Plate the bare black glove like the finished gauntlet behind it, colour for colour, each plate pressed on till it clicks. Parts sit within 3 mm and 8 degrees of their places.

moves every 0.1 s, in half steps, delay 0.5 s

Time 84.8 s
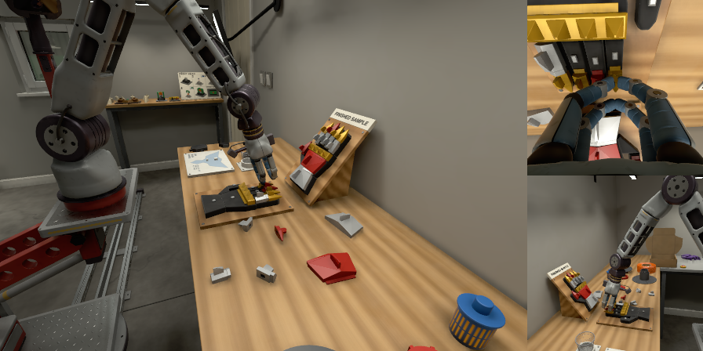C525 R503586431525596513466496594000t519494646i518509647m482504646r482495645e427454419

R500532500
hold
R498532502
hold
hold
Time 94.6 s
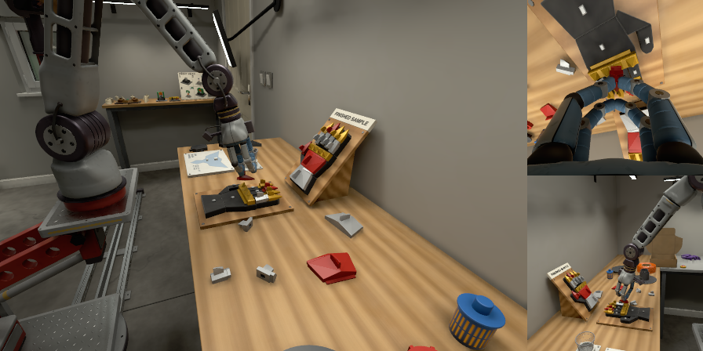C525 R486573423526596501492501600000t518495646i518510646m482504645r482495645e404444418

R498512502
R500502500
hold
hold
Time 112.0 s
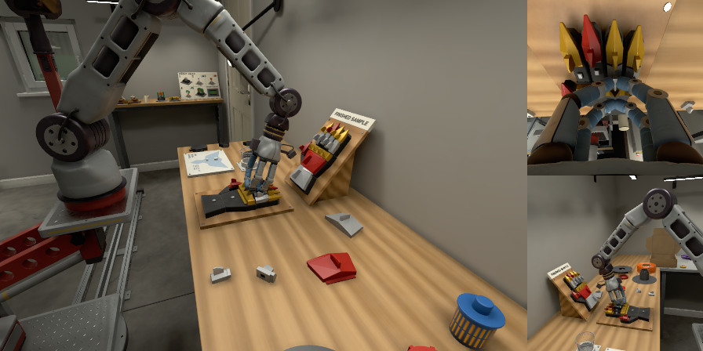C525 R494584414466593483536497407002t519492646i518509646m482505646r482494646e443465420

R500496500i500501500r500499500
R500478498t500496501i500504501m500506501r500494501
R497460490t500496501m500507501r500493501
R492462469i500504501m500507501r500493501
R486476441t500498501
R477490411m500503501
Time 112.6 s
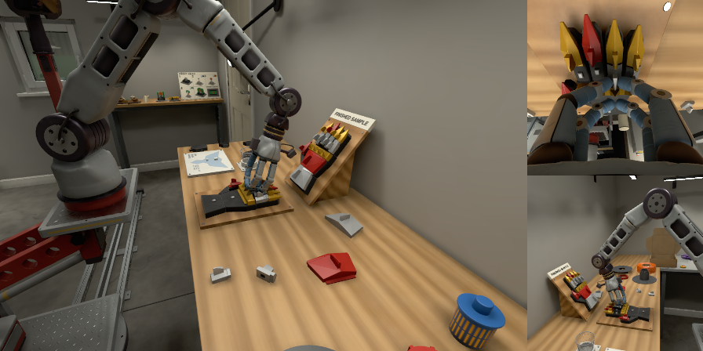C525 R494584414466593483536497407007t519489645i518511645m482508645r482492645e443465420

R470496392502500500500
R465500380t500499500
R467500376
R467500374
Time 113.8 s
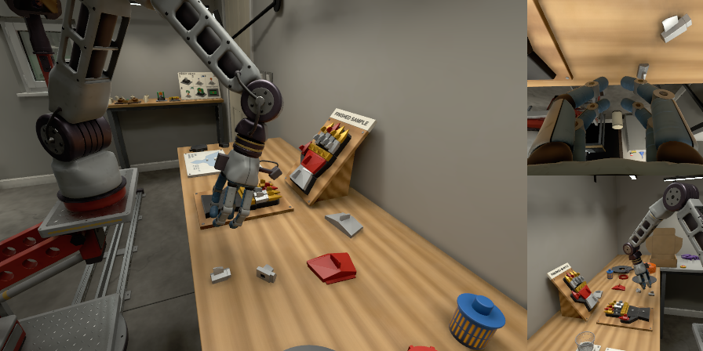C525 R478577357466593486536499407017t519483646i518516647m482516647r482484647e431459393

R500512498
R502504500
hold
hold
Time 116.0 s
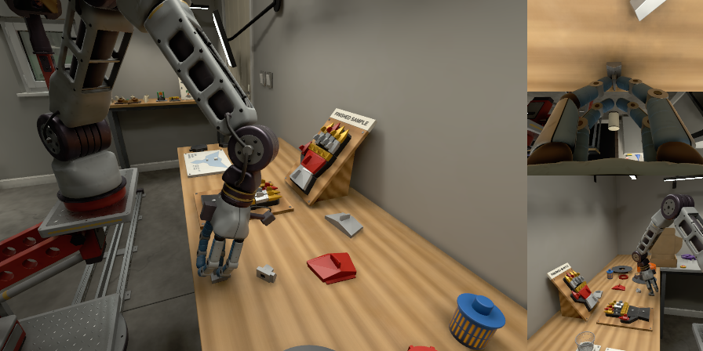C525 R475592343465593486537500407004t519490647i518509647m482507647r482492647e438467383

R508428531i500458467r500540469
R514426561500502500500t499529481
R519444593
R525470619500502500500
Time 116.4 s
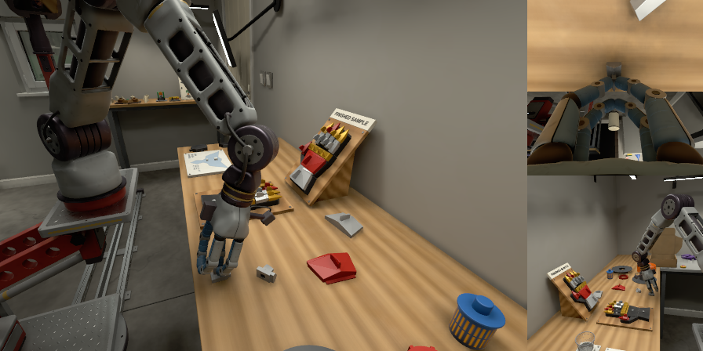C525 R475591344465593486537500407000t519491646i518507646m482504645r482495645e437466383

R530488632500502500500
R530498634500504500500
R530500634
R528500634502504502500
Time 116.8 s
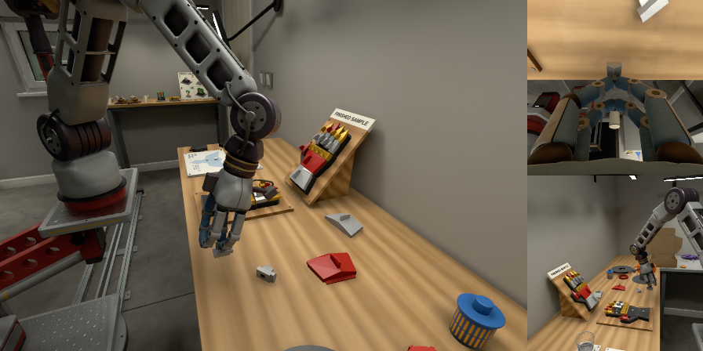C525 R478576353466593486536500407000t518492645i518507646m482504645r482495645e431459392

R530500634
R530502630502502500500
R525502617
R519504597502502500500
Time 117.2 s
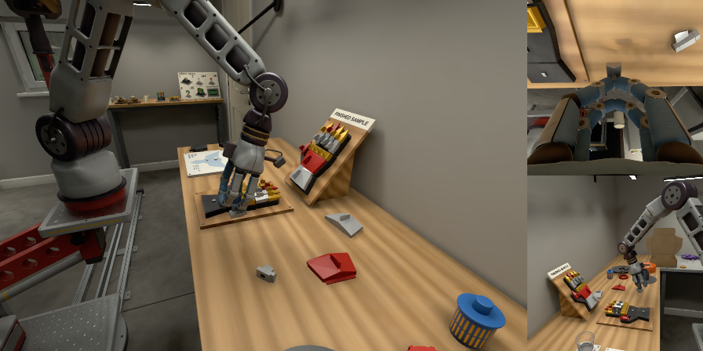C525 R484574380465593486535499406000t518492645i518507646m482504645r482495645e433458405

R515512565
R509522535
R503520514
R500510504
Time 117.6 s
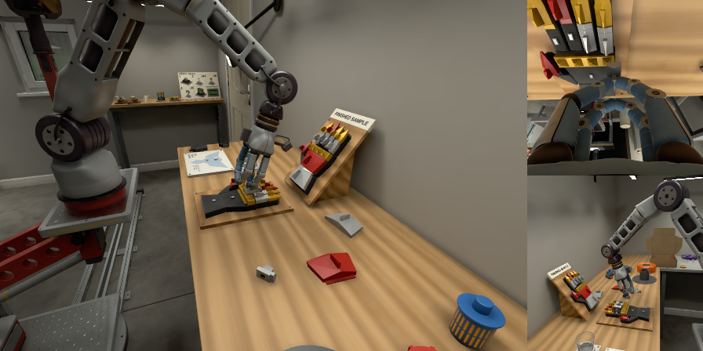C525 R490574409465593487534500406000t518492645i518507646m482504645r482495645e437460417

hold
R500500500
hold
hold
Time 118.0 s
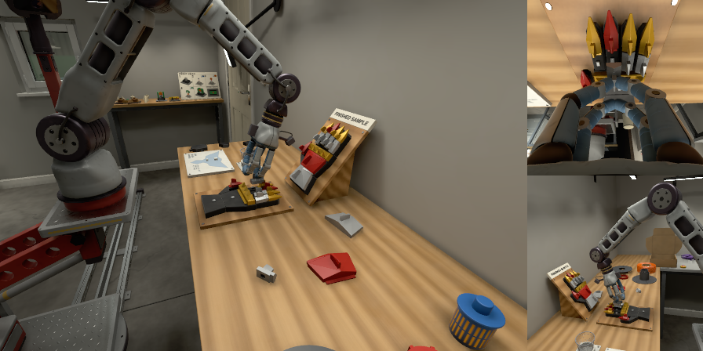C525 R492577421464593488533500406000t518492645i518507646m482504645r482495645e440462422

R498500500
hold
R500500500
hold
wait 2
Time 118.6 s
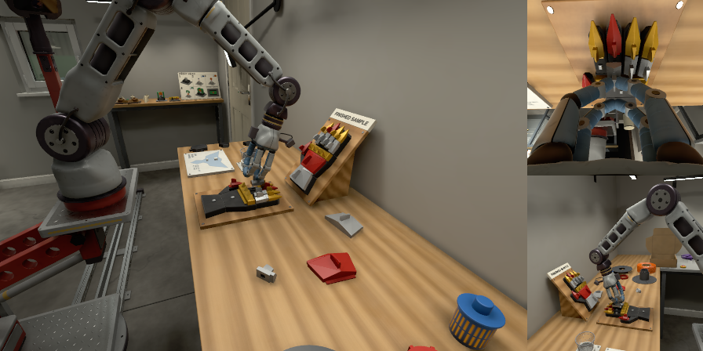C525 R492578421465593488533500406000t518492645i518507646m482504645r482495645e440462422

R502512500498500498500
R504522500496498496500
R502522500496498498500
R500516498
R502510500
R504506502
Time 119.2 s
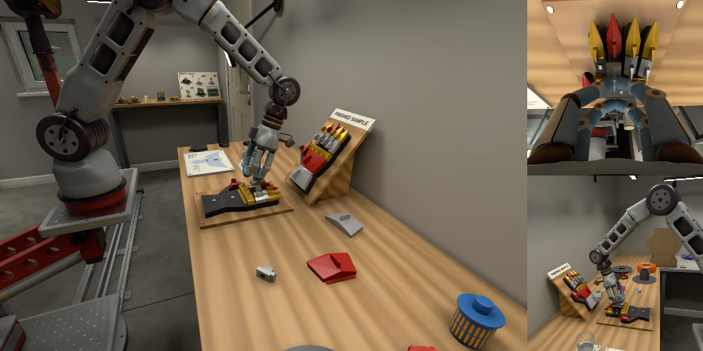C525 R492578421465593488533500406000t518492645i518507646m482504645r482495645e440463422

R502506502t501529481i499458466m500461468
R500508500
R500510500i499458466
R500510500t500529481i499458466
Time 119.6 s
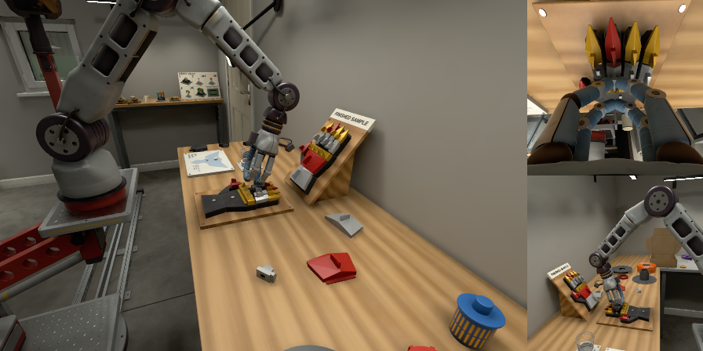C525 R493582421466593486534498406000t518492645i518507646m482504645r482495645e442464422

Ri499458466
Ri499458466
R502504500i499458466
hold
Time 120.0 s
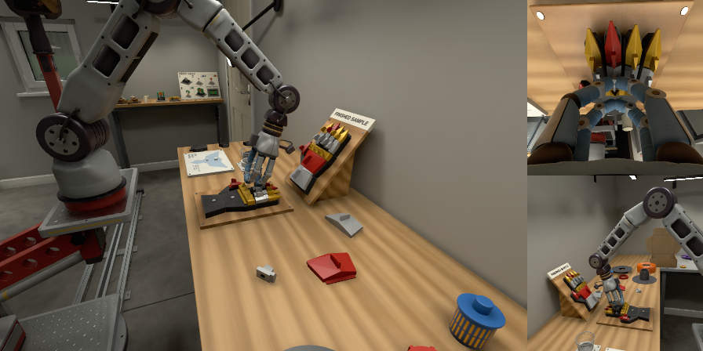C525 R493584421466593486534498406000t519492645i518507646m482504645r482495645e443465423

hold
R498512500
R496522500
R496528498i499458467
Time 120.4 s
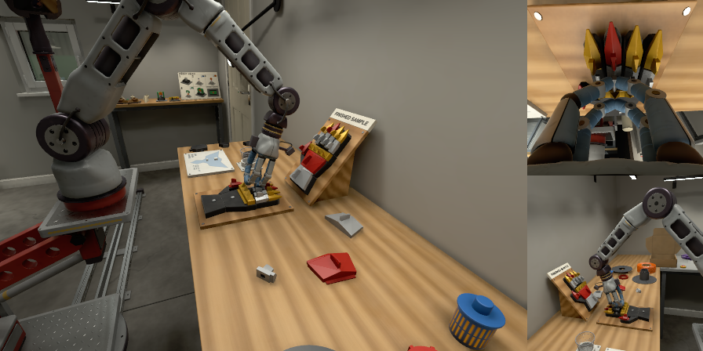C525 R493584421466593486534498406000t519492645i518507646m482504645r482495645e443465423

R496532498
R496532498
R496532498
hold
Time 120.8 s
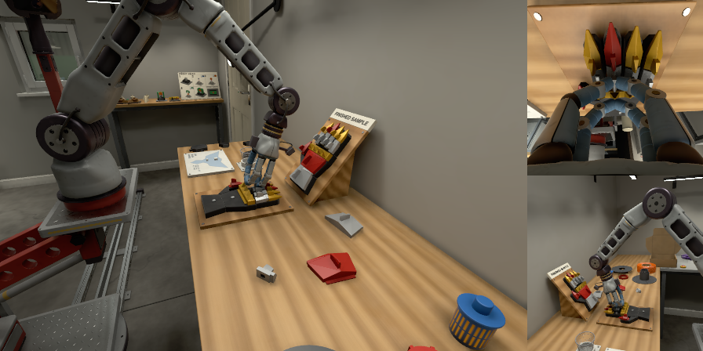C525 R493585421466593486534498406000t519492645i518507646m482504645r482495645e443465423

hold
R498522498
R500514500
R502506500
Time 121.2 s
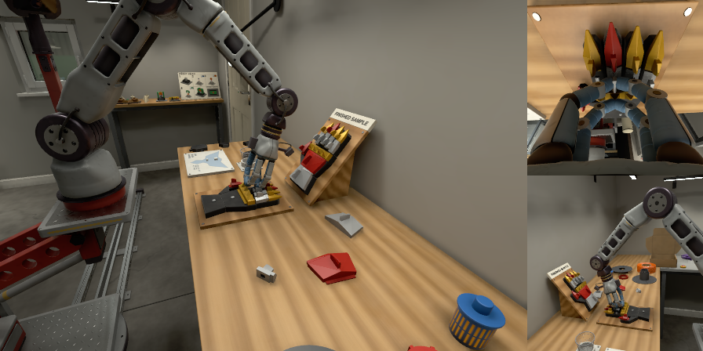C525 R493585421468594486534497406000t518492644i518507645m482504645r482495645e443465423

R502500500
R502498500
R502498500
R502496500
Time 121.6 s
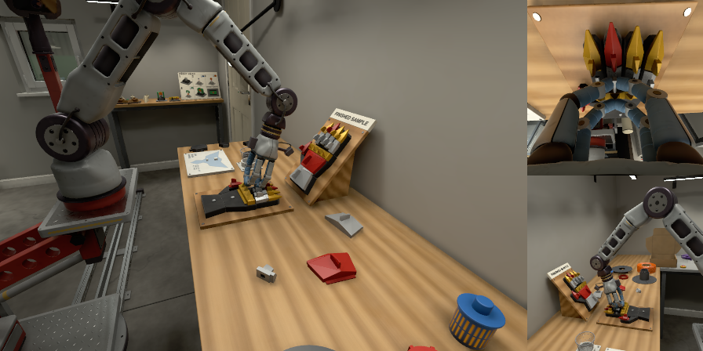C525 R493585421467593486534498406000t518492644i518507645m482504645r482495645e443465423

hold
R502496502
hold
hold
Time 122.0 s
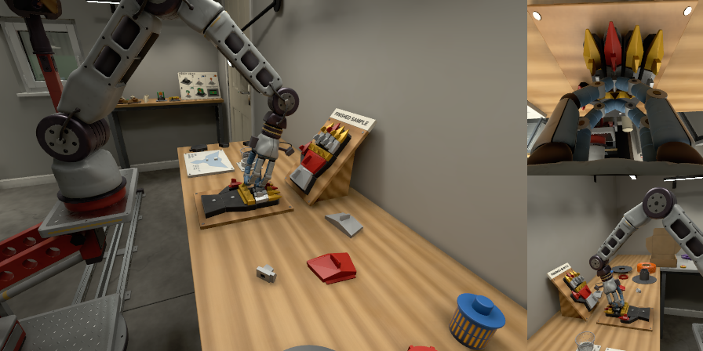C525 R493585421466593486534498406000t519492645i518507645m482504645r482495645e443465423

Rt500516492i500476487m500477487r500523487
Rt500499500i500499500m500499500r500501500
Ri500501500m500501500r500499500
R502498500
Rt500500499i500500499m500500499r500500499
Ri500500499m500500499
Rt500499499i500501499m500501499r500499499
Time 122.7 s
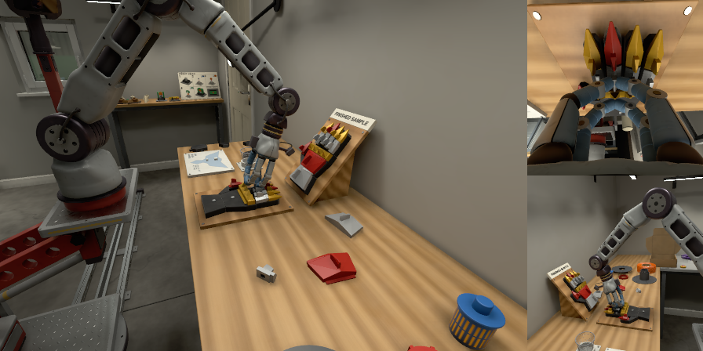C525 R493584421466593485534498406001t519491645i518508646m482505646r482494646e443465423

Rt500499500
R500488498500498500500t500497500i500503500m500502500r500498500
R500468496502494500500t500492501i500508501m500510501r500491501
R501460480508484497500t500490501i500510501m500513501r500488501
R503470456514472495500m500511501r500490501
R507484427518456493500t500497501i500505500r500494501
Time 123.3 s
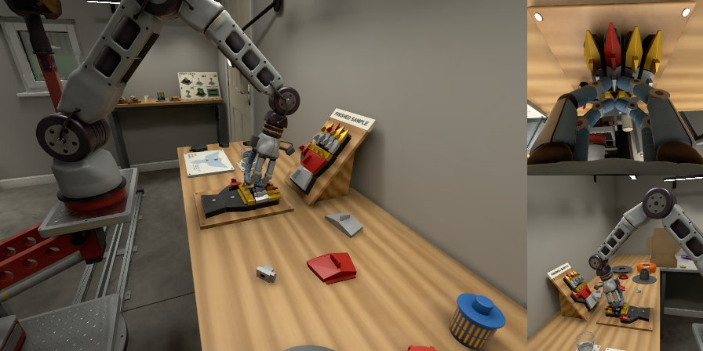C525 R493584421466593486534498406005t519489645i518510646m482507645r482492645e443465423

R509496405521440488500m500503501
R510502395523428486500
R513502397521422484500
R513502405515420483500
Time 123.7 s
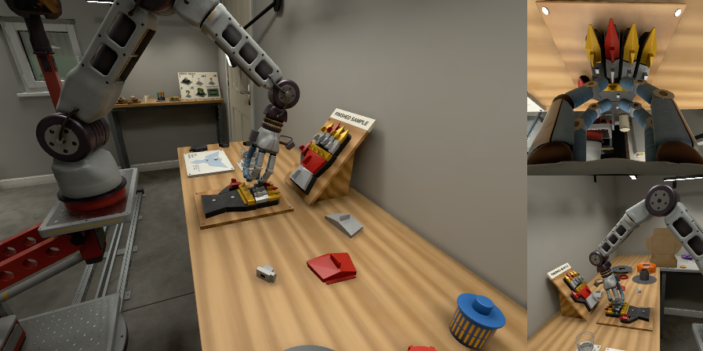C525 R493578418468594486542501409022t519480646i518518646m482517646r482483646e438461420

R513502409509420481500
R514502413503420482500
R514500415497418484500
R514498419491418485500
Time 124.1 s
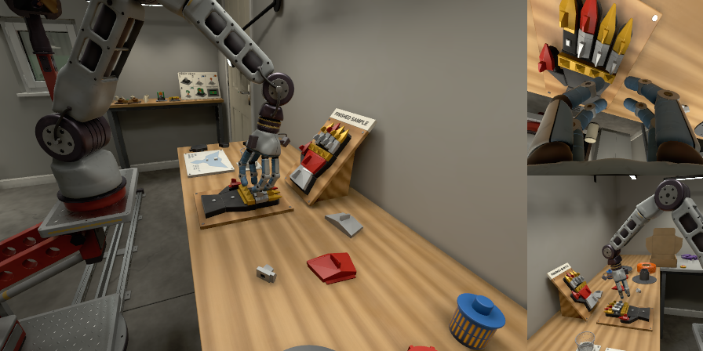C525 R496578398482598491577508437027t519478647i518521646m482521647r482479647e433457409

R514498419487420485500
R514496417483420485500
R514496415477420488500
R512504419473426490500
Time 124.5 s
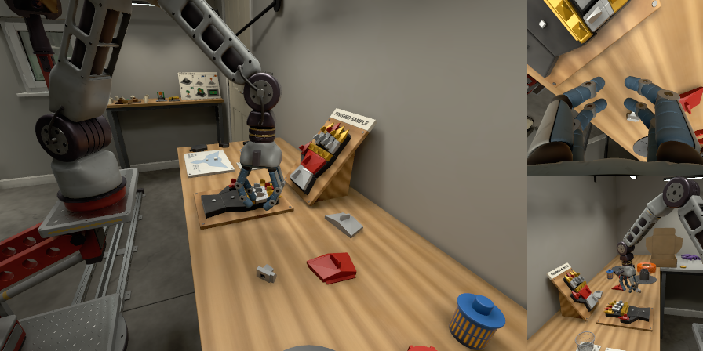C525 R499578379501600491600499491027t519478647i518521646m482521647r482479647e428455401

R511518427473438492500
R508530445477452494500
R504538472484468497500
R501532492490482499500
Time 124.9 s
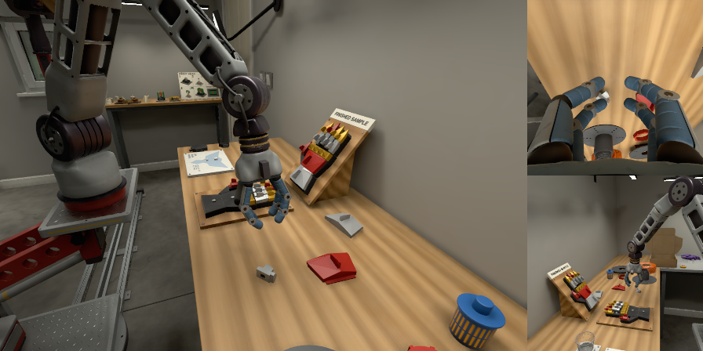C525 R503577361518597487587490549027t519478647i518521646m482521647r482479647e425455395

R500520500
hold
R500502500500500500500
hold
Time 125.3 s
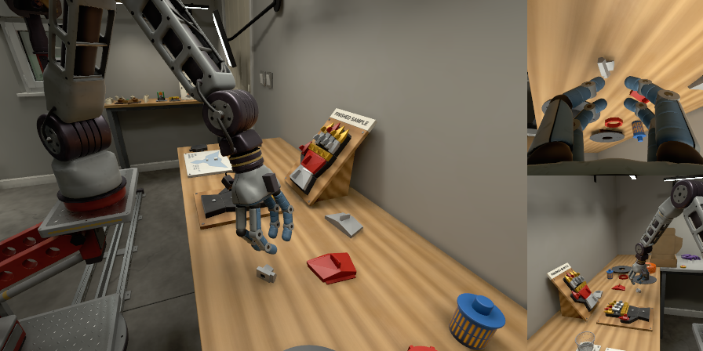C525 R505582347530593481559498581027t519478647i518521646m482521647r482479647e427457389

hold
hold
R504514500
R506528502
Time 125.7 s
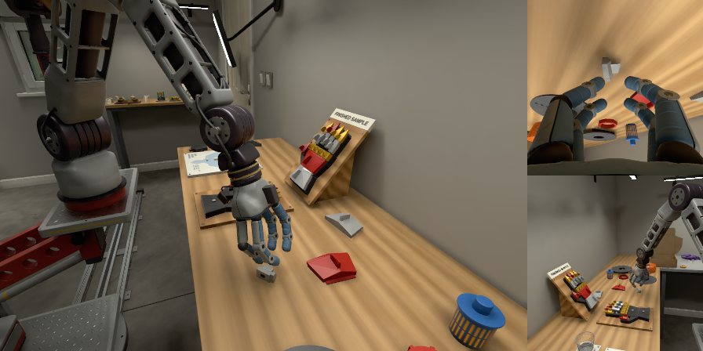C525 R505585346532593480554500584027t519478647i518521646m482521647r482479647e428458388

R504530502
R500520500
R500512500
R500508498
R496504494
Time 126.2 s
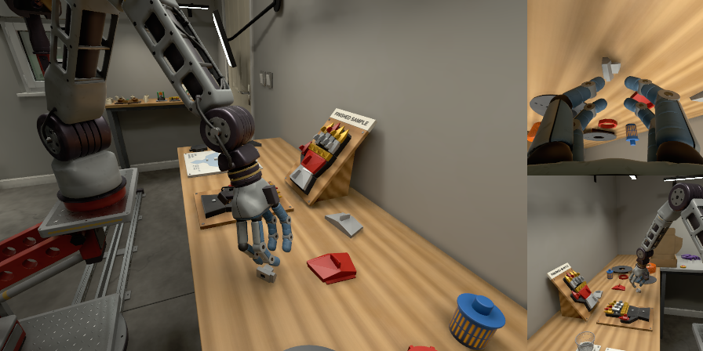C525 R506587346532593480555500584027t519478647i518521646m482521647r482479647e430460387

R493504488
R491506487
R491506487t499500500
R491504487
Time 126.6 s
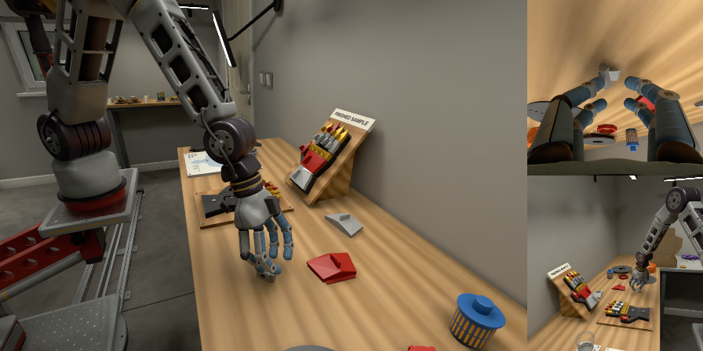C525 R506591347532593480555500584027t519478647i518521646m482521647r482479647e432461387

R491502485
R491498483
R491496483
R493496488
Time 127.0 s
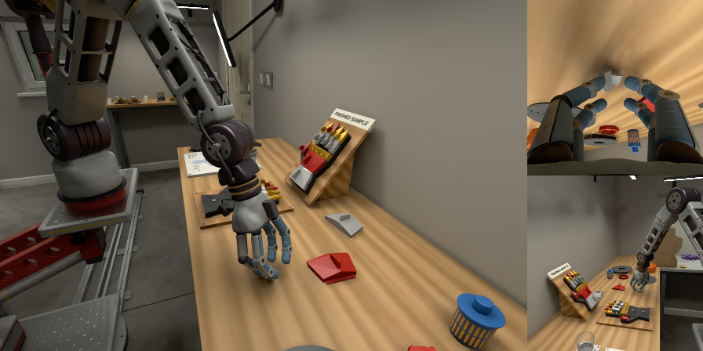C525 R505592344531593480554500584027t519479646i518521646m482521647r482479647e431461385

R496498494
hold
R500500498
hold
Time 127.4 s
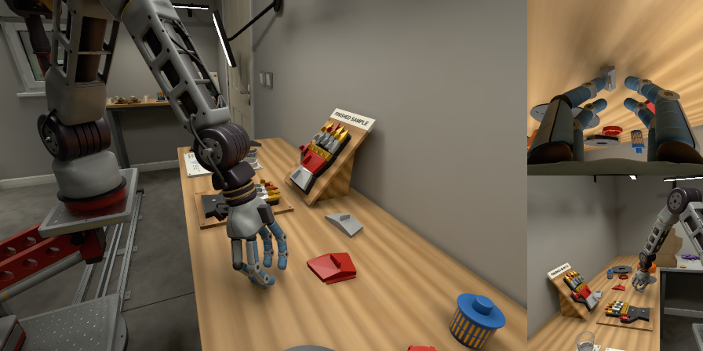C525 R503592341531593480555500584027t518479646i518521646m482521647r482479647e430461383

hold
hold
Rt501503500i500497500m500496500r500504500
R500500498t501505500i500496500m500494500r500505500
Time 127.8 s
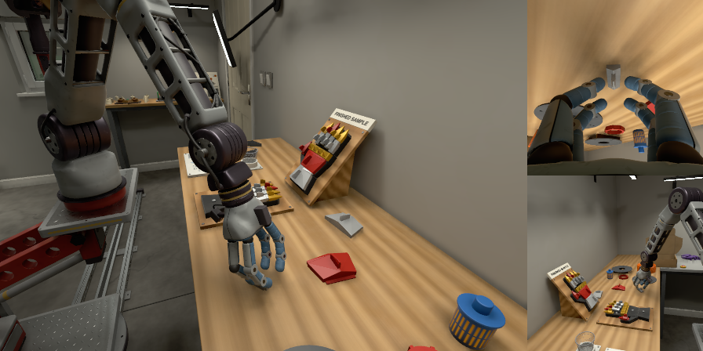C525 R502592340532593480554500584027t518479646i518521646m482521647r482479647e430461383

Ri500496500r500505500
Rt500505500i500496500m500494500r500505500
Rt500505500i500496500m500494500r500505500
Rt500505500i500496500m500494500r500505500
Rt500505500i500496500m500494500r500505500
Rt500505500i500496500m500494500r500505500
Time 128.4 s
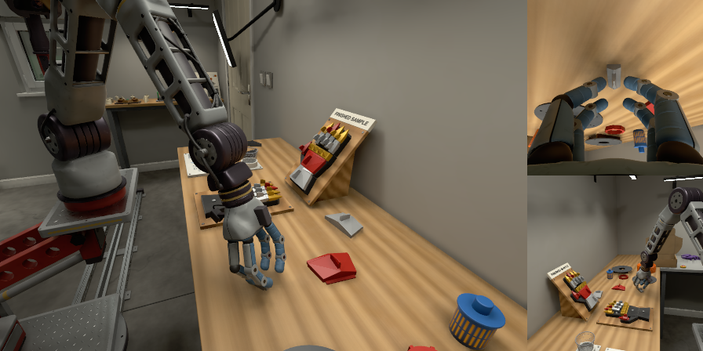C525 R502592339532593480554500584021t519482646i518519646m482517647r482482647e430461383

Rt500505500i500496500m500494500r500505500
Rt500505500i500496500r500506500
Rt500505498i500493497m500491496r500508497
Rt500516490i500475486m500475484r500524485
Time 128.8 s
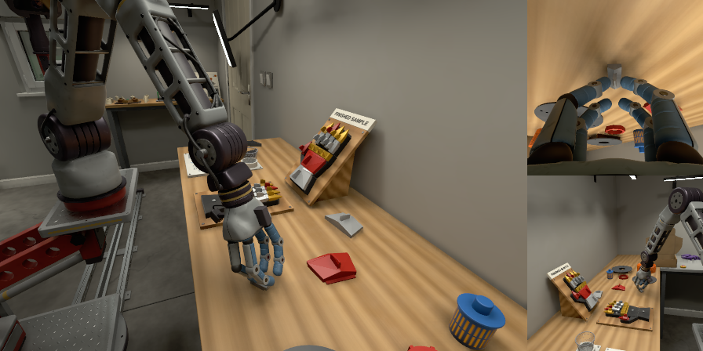C525 R502592339532593480554500584010t519488646i518514646m482511647r482488647e430461383

R500496500t500526482i500461473m500461470r500537471
R500474502500498500500t500529480i500458469m500459466r500541467
R499450508500494500500r500540468
R498432528500486500500i500459470
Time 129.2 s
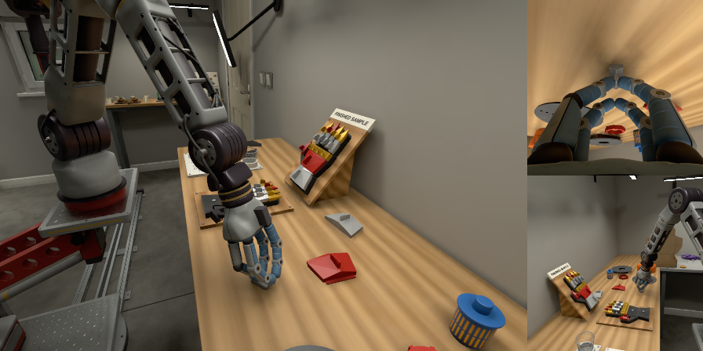C525 R502592339532593480554500584003t519493647i518512647m482506648r482493647e430461383

R496428554500478500500
R494442587500472500500
R492466613500466500500
R489486627500462500500
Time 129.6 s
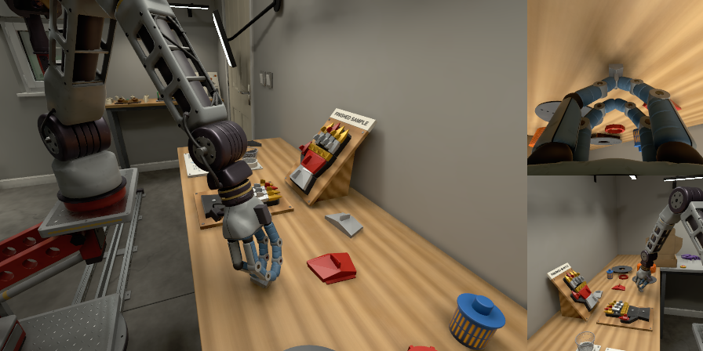C525 R502588340532593480554500584000t519495645i518510645m482504646r482495645e426459385

R490496631502460500500
R490500633502458500500
R490500633502458500500
R488500633502458500500
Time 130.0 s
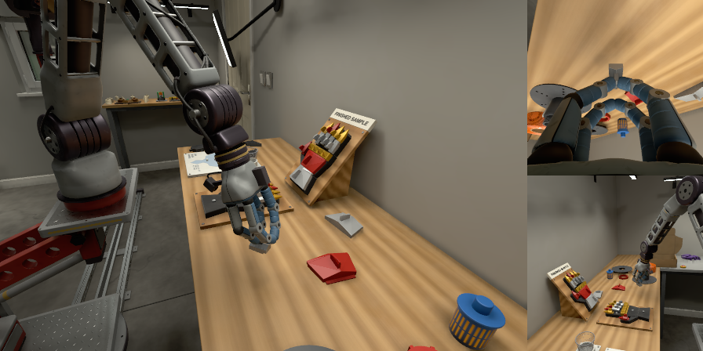C525 R501575354535593485538500592000t519495645i518510645m482504646r482495645e417451395

R490502633502458500500
R490500633502460500500
R489500629500464500500
R490500613500472500500
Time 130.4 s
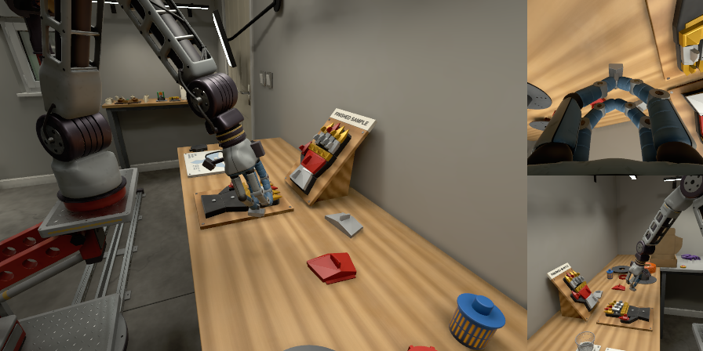C525 R499574382538592496509500600000t519495645i518510645m482504646r482495645e412447405

R493502593502480500500
R496512560502486500500
R496522532502492500500
R499518514
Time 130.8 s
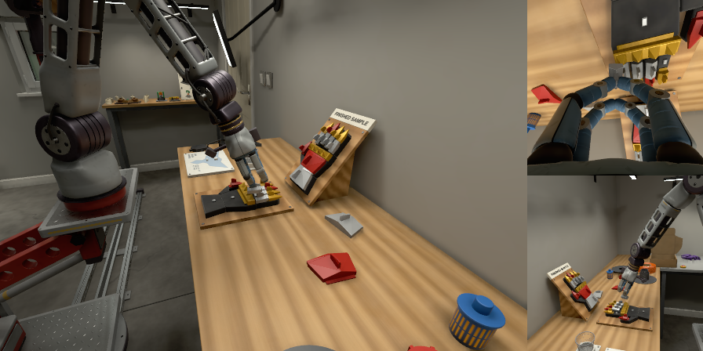C525 R496574411537592508480500598000t519495645i518510645m482504646r482495645e410446413

R500508506502498500500
hold
hold
hold
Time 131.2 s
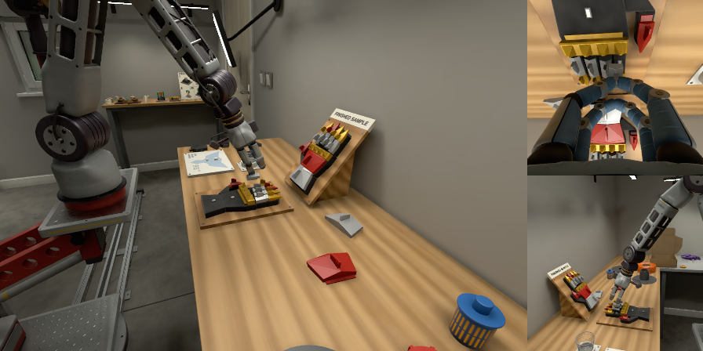C525 R495576428536592513467500594000t519495645i518510645m482504646r482495645e411446417

hold
hold
hold
R504504498500498506500
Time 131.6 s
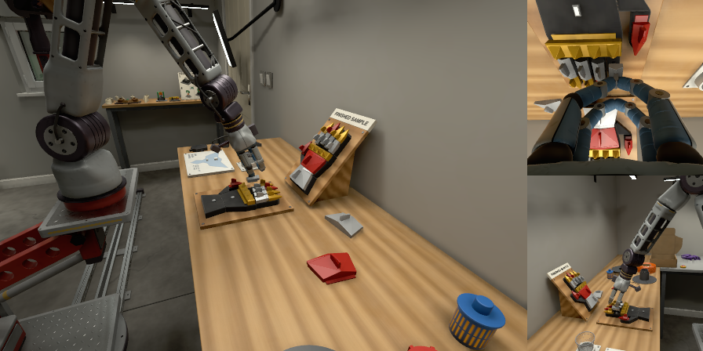C525 R495578429536592514466499594000t519495645i518510645m482504646r482495645e412447417

R508508493503496510500
R506514494503496508500
R500518498
R500518502
R500514500
R502510500
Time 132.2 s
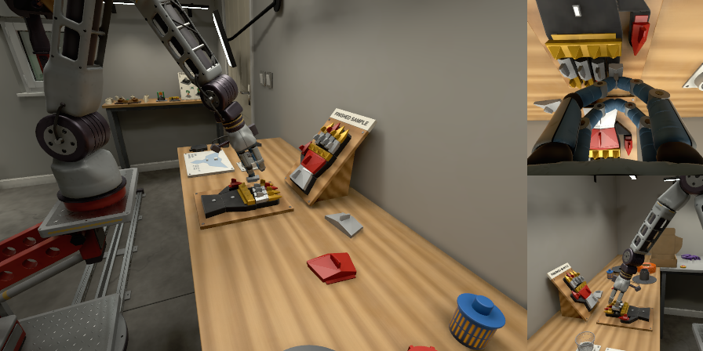C525 R495578429533593515465498594000t519495645i518510645m482504646r482495645e414447417

R502508502
R502508502
R500508500
R500508500
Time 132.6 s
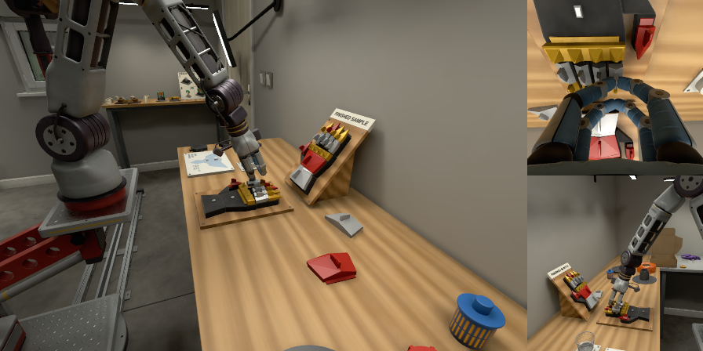C525 R495582428531594516464496593000t519495645i518510645m482504646r482495645e418449417

R500508500
R500506500
hold
hold
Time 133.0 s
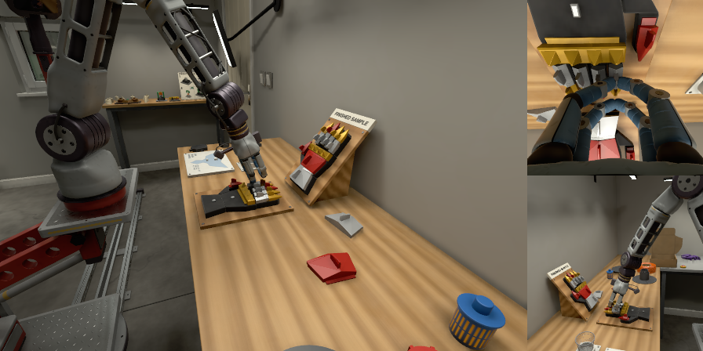C525 R496584429531594516463496593000t519495645i518510645m482504646r482495645e419450417

R500514500
R502522502
R502526502
R502532502
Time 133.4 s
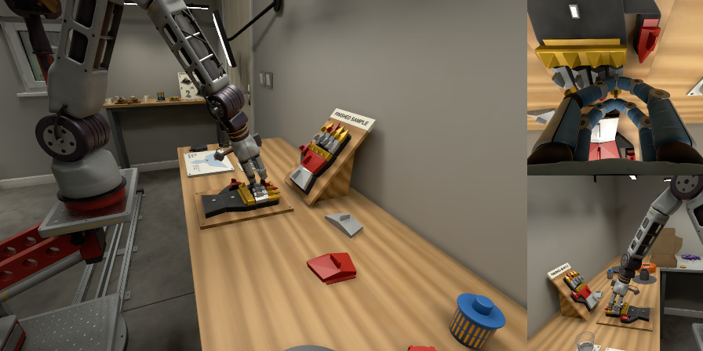C525 R496584429531594516464496593000t519495645i518510645m482504646r482495645e420450417

R502534502
R502534502498500502500
hold
hold
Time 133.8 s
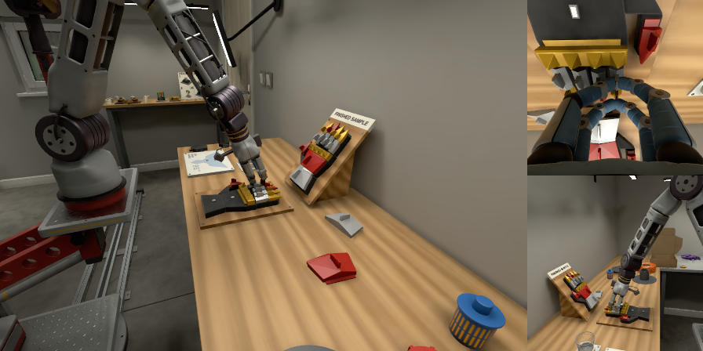C525 R496585428532593516464496593000t519496644i518510645m482504645r482495645e421450417

hold
R502524502
R500514502
R500508502
